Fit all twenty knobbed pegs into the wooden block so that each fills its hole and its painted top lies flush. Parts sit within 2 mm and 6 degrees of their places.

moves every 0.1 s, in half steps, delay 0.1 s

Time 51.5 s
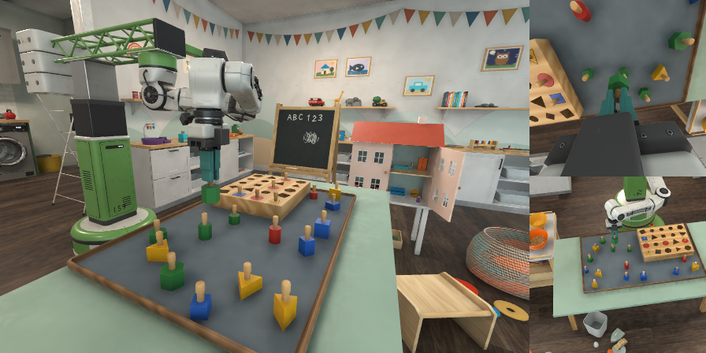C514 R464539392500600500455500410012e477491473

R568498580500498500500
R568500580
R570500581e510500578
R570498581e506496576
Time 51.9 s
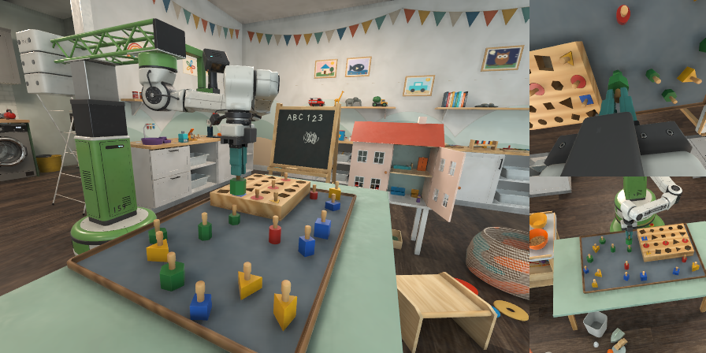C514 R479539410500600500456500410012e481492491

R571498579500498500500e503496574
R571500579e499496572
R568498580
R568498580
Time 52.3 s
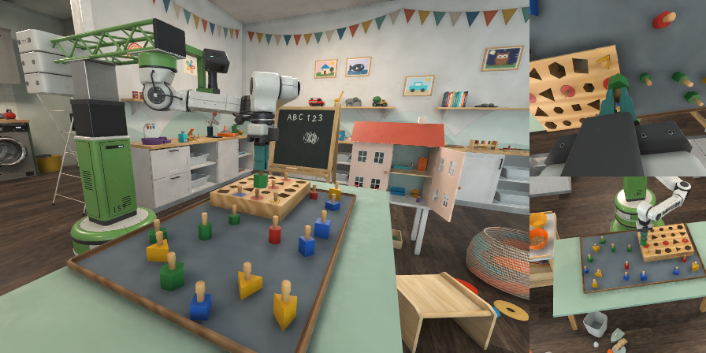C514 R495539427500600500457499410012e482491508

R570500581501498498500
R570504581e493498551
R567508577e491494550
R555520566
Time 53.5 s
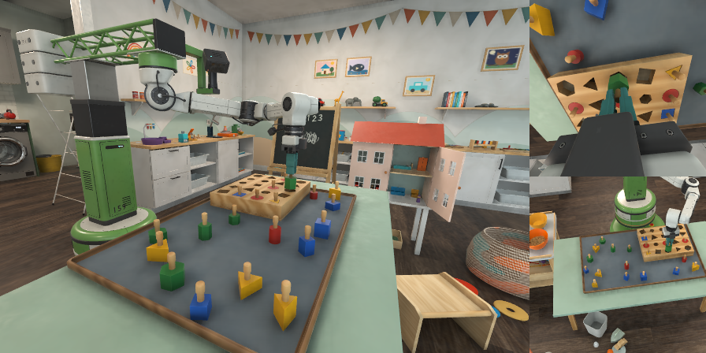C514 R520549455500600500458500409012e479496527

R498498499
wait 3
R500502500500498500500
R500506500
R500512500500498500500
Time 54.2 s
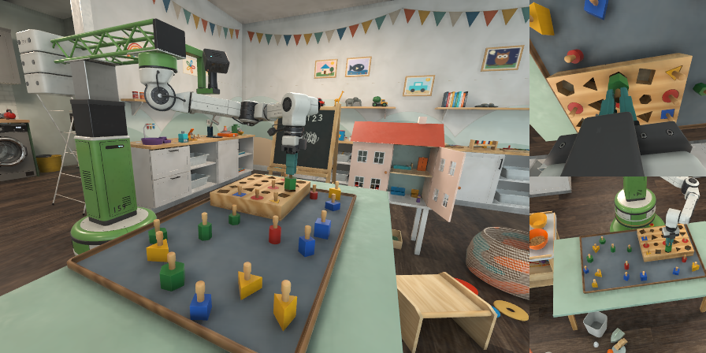C514 R520549455500600500459500409012e479496527

R500518500
R500526500
R500534500
R498536499
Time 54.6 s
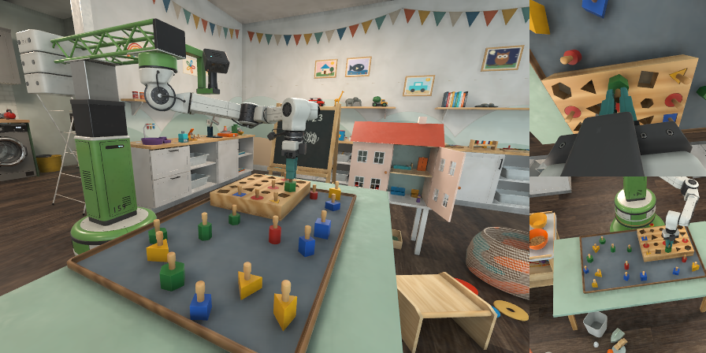C514 R520554455500600500460500408012e478498527

R498534499e498510499
R500526500
R500516500
hold
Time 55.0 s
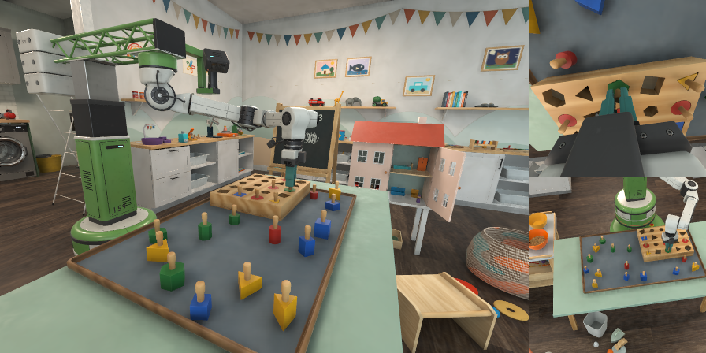C514 R520561455500600500460500408012e478501526

hold
R500502500500500500510
hold
hold
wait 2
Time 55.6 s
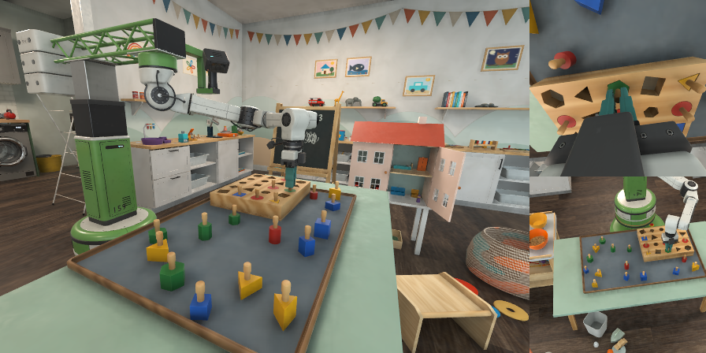C514 R520561455500600500460500408016e478502526

hold
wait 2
R499482502500500500510
R498462499
R499444490
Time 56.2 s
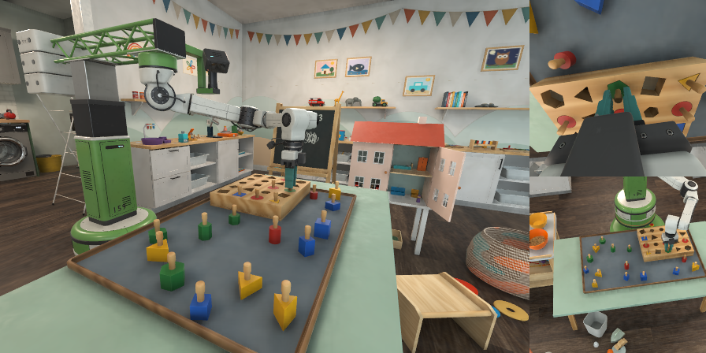C514 R520560455500600500460500408022e478501527

R494436474
R487446445
R480466416e516478433
R477484401500502500500e514482419
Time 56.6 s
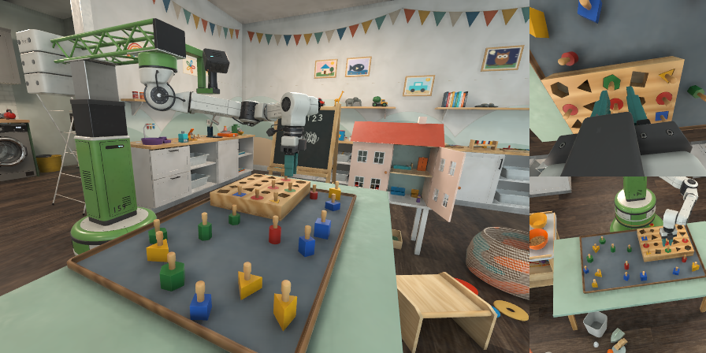C514 R518548449500600500460500408032e480496522

R476494398e510488414
R476500398500502500500
R476500398
R476498398500502500500
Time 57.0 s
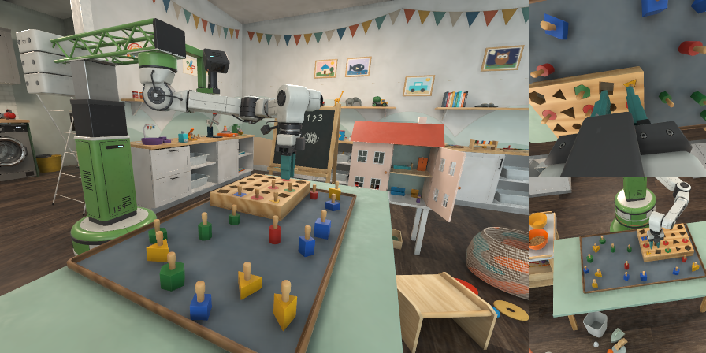C514 R513546428500600500459500409032e482493504

R476500398
R476500398e484488405
R476500398498502499500
R478504406
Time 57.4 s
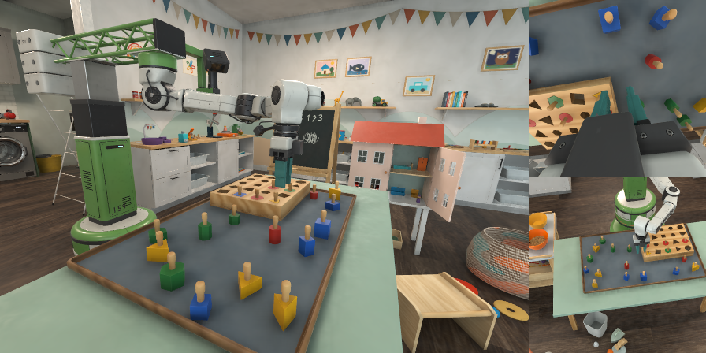C514 R508546406499600501458500409032e479492483

R480512416
R484518437500502500500
R490522456
R496520477
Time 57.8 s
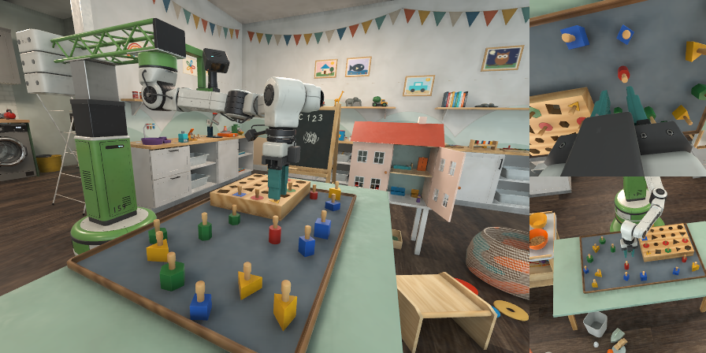C514 R503549388499600500456500410032e473492464

R498514492
hold
R500502500
hold
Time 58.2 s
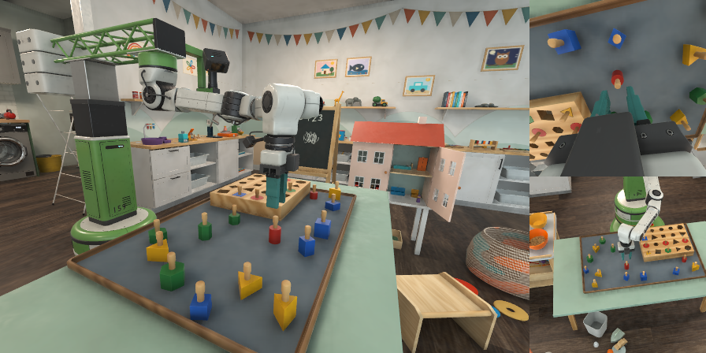C514 R503552385499600500456500410032e471493461

hold
hold
R500518500
R500536500
R499546502499500497500
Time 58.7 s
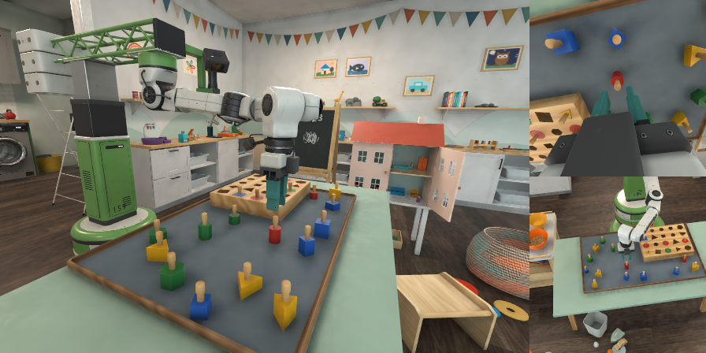C514 R503555385499600500456500410032e471494460

R500540500499500497484
R500532500
R500520500
hold
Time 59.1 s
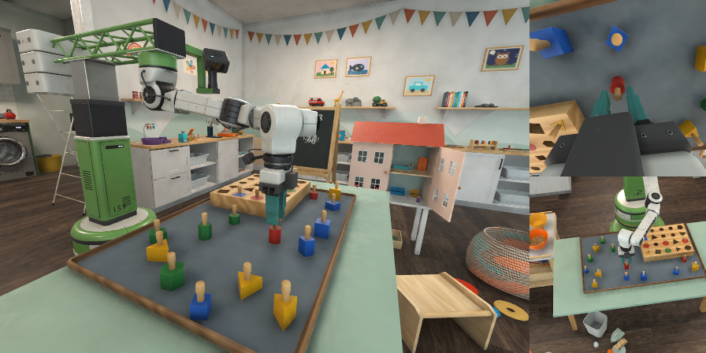C514 R503563385500600500456500410032e470498460

R500502500
hold
R498500499500500500484
hold
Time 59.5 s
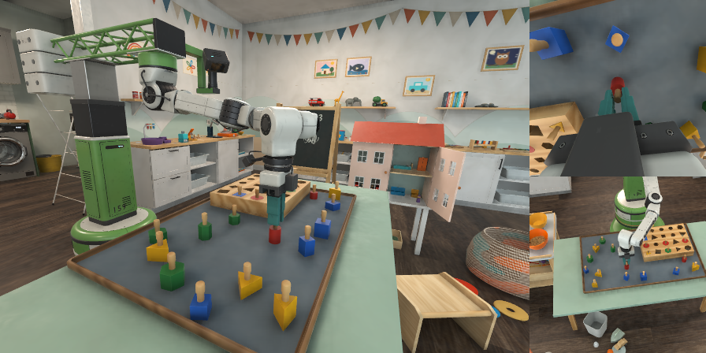C514 R503563385500600500456500410013e470499460

hold
hold
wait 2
R499482502
R499462502e508474502
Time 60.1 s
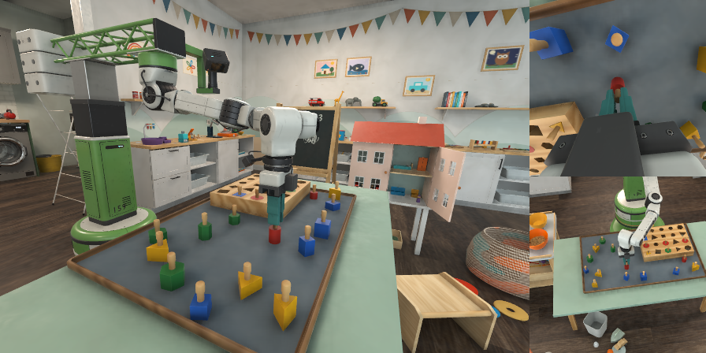C514 R502563385500600500456500410012e470499460

R502438501
R500422504
R495416527
R489422553
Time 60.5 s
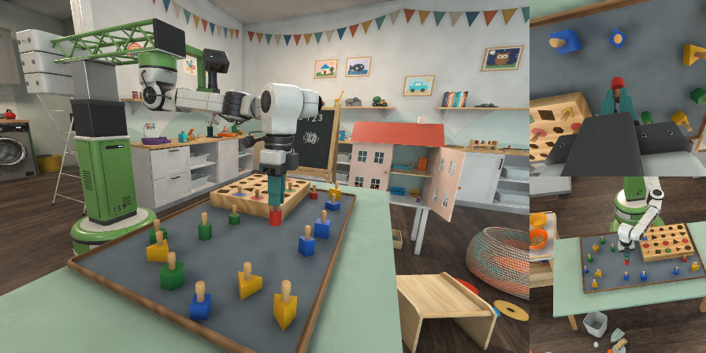C514 R502549386501600500456500410012e472492462

R486446581
R480472599e535498612
R477490608e528506616
R476498610e519508615
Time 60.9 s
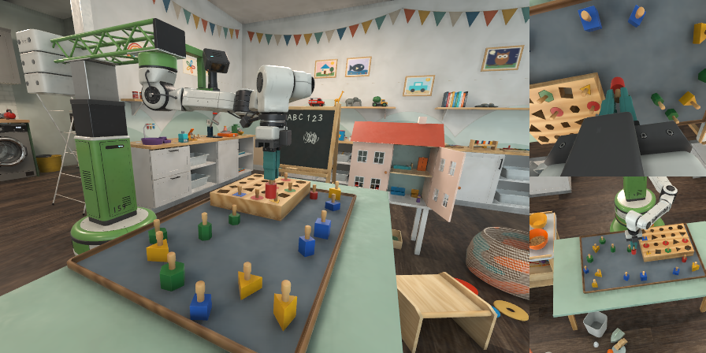C514 R499539404501600500456500410012e479489481

R478502611
R478502611
R477500610
R477500608
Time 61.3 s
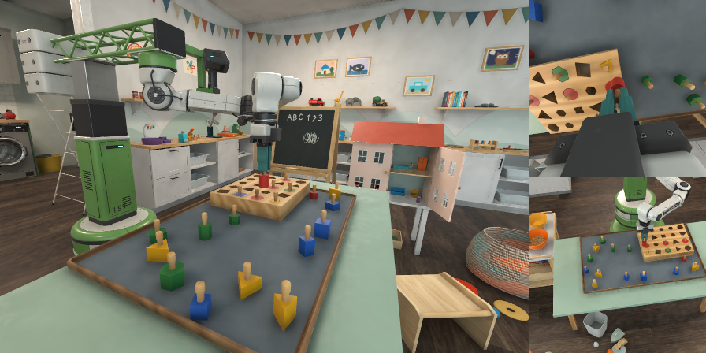C514 R495540427501600500456500410012e482492505

R477500608e482510609
R479502609e477498606
R478500611e469494606
R477500610e461494609
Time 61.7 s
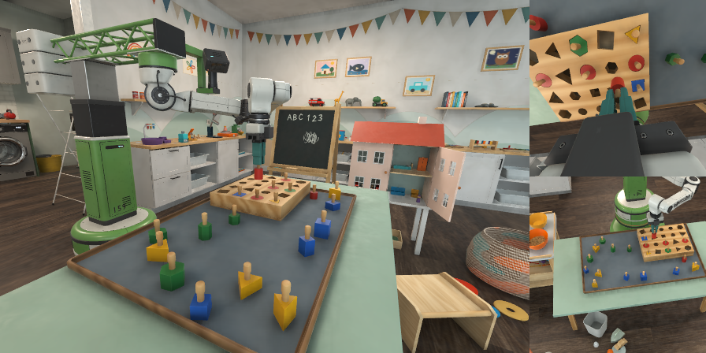C514 R490540451501600500456500410012e478494528

R477500608
R479500609
R479504609
R479510605
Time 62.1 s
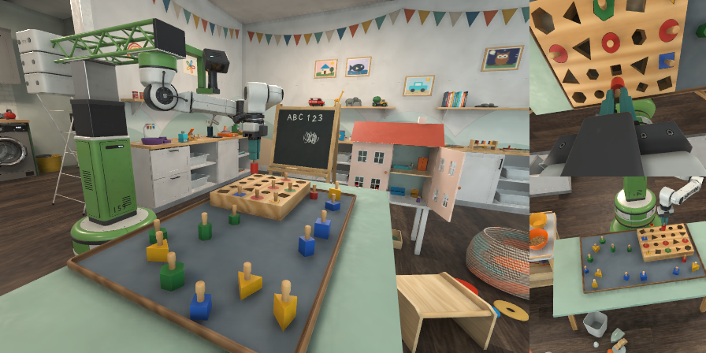C514 R486540474501600500456500410012e469494551

R483522586e440512572
R486532563e452500556
R492536536e470502529
R499530515e486508513
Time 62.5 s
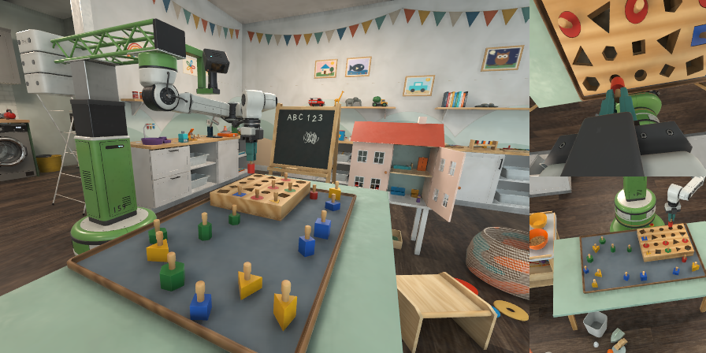C514 R482545491500600500456500410012e456496568

R499522502e495506504
R500512500e499508497
R500504500e499502502
Re500502500
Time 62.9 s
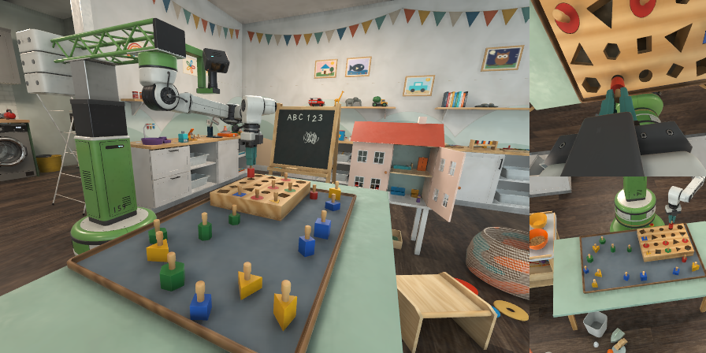C514 R482549492500600500456500410012e454498569

hold
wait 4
R500502500
R501506498
R501514498
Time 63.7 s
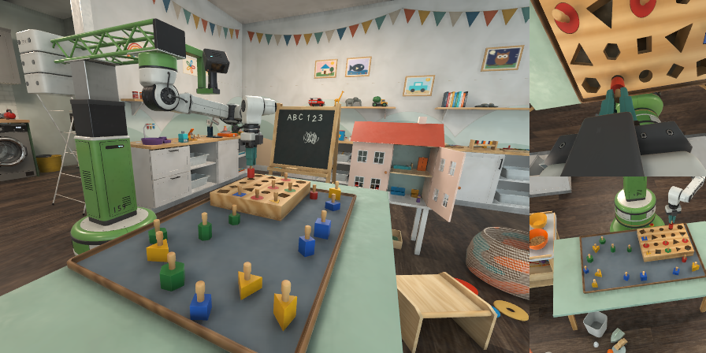C514 R482550492500600500456500410012e454498569

R500520500
R500526500
R500530500
R500532500
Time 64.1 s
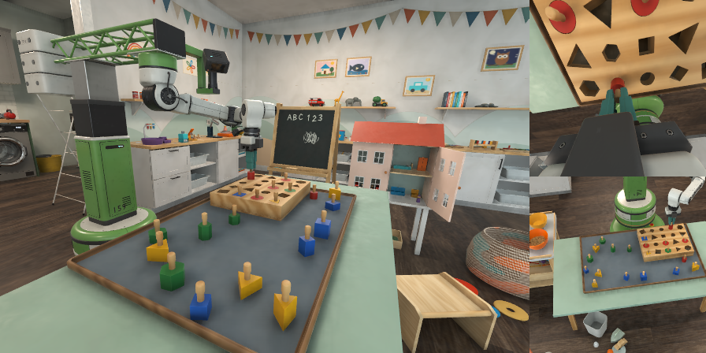C514 R483554492500600500456500410012e454501569

R500532500
R500524500
R500516500
hold
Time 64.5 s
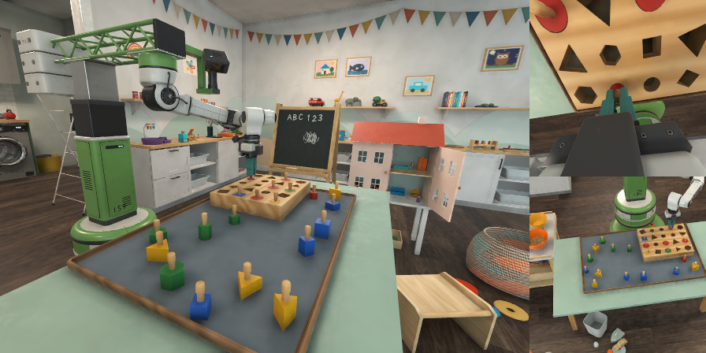C514 R483560492500600500456500410012e453505569

hold
R498504499500500500510
hold
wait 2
R500500500
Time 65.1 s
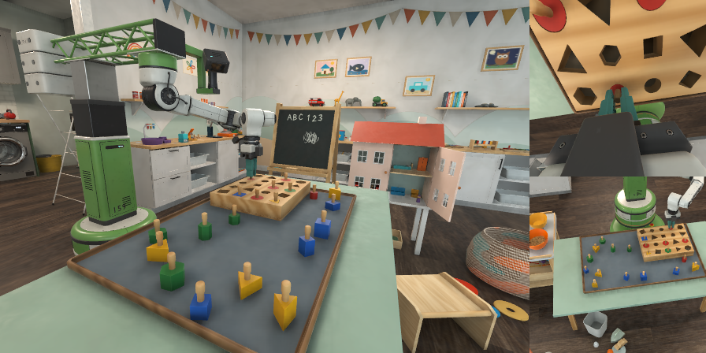C514 R483561492500600500456500410019e453505569

hold
hold
hold
R500482500500500500510
R498462499e507474499
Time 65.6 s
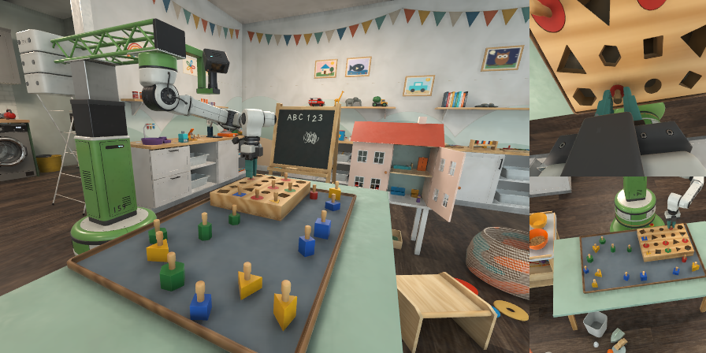C514 R483561492500600500456500410022e453505569

R495444493500502500500e514462496
R489436478
R476446448500502500500
R463464421500504500500
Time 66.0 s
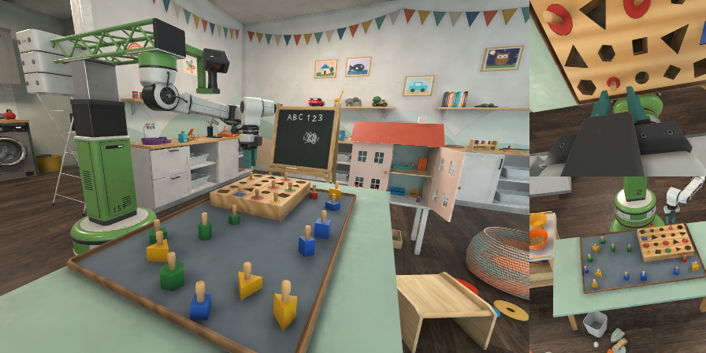C514 R481549488500600500455500410032e455499568

R457482408500504500500e560492423
R454494404500504500500e559496416
R453500402e556502410
R453500402499504502500e551504402
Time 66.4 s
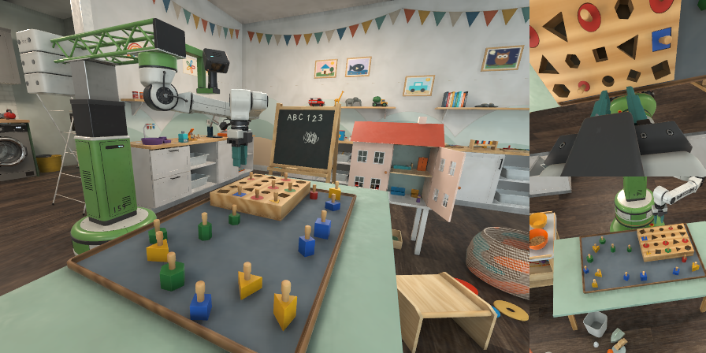C514 R471546469501600500453501412032e467497553

R453500402e546504400
R455500403500504500500e540502397
R455500403500504500500e533498388
R453498402500504500500
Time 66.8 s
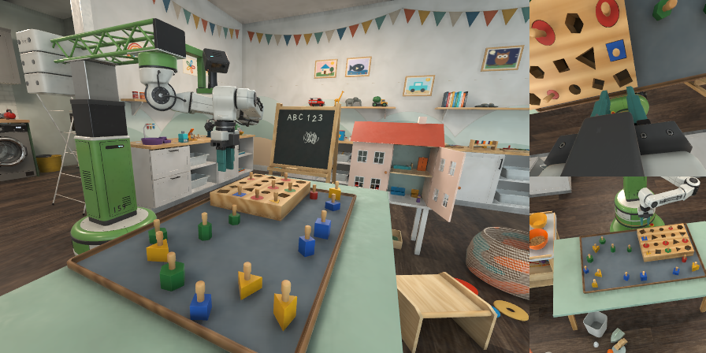C514 R461546448500600501450501413032e477497530

R453498402498504499500
R455498403498504499500
R454500404
R454500404499504502500e494494390
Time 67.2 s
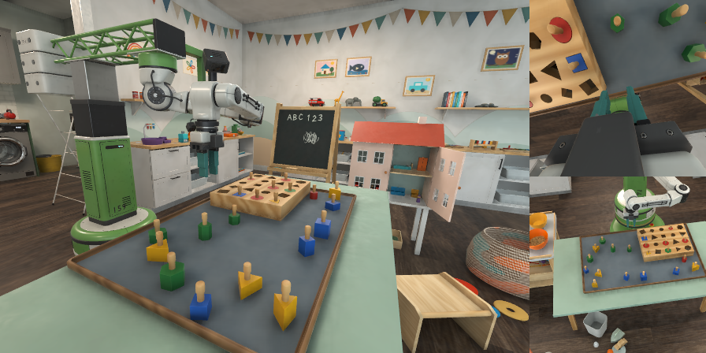C514 R451546426500600500448501415032e481497505

R454500404e488492393
R455500403498504499500e480496394
R453500402498504499500e473498394
R454502404498504499500e469494401
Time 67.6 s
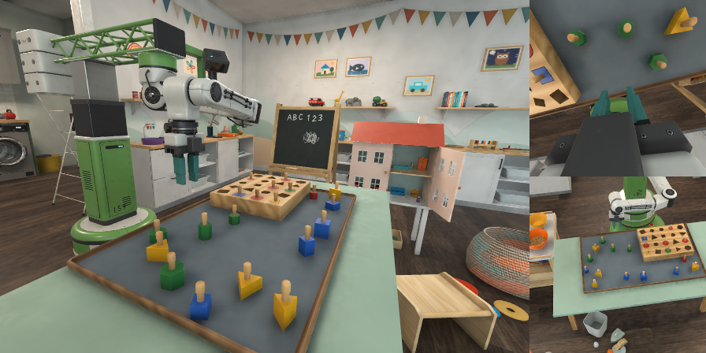C514 R441546405500600501446500416032e478496481

R457506411498504499500e466494411
R463512421500504500500e466502425
R473518440e470508443
R483522461498504499500e479508463
